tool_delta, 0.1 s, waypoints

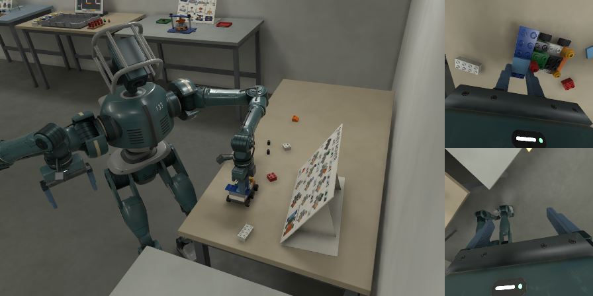R -496 690 782, 0 100 0, -81 0 -58, 110. L 18 907 1012, 1 100 -1, 41 1 91, 31. Base. Camera 996, -4 58 82, 100 7 0

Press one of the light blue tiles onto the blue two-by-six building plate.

R500500501 L500500500499501499506 B500500500
